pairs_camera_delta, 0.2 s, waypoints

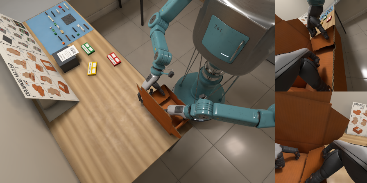R 80 33 922, 29 76 58, -93 36 -1, 71, tips 19 -12 123, 21 42 63, 4 106 125. L 183 126 909, 2 44 90, 97 21 -13, 76, tips 13 16 121, 21 -42 63, 5 -109 123. Base. Camera 892, -6 -44 -89

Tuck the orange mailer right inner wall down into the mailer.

R: position x=+0 y=+2 z=+4 rotation rx=+0.4 ry=-0.5 rz=-0.4 thumb thumb_x=-4 thumb_y=+0 thumb_z=+0 index index_x=+0 index_y=+0 index_z=+0 middle middle_x=+0 middle_y=+0 middle_z=+0 | L: position x=+6 y=+9 z=+16 rotation rx=+0.3 ry=+1.1 rz=-0.7 grip=-15 thumb thumb_x=+1 thumb_y=-3 thumb_z=+1 index index_x=+0 index_y=+0 index_z=+0 middle middle_x=+0 middle_y=+2 middle_z=+2 | base forward=+0 left=+0 turn_left=+0.0
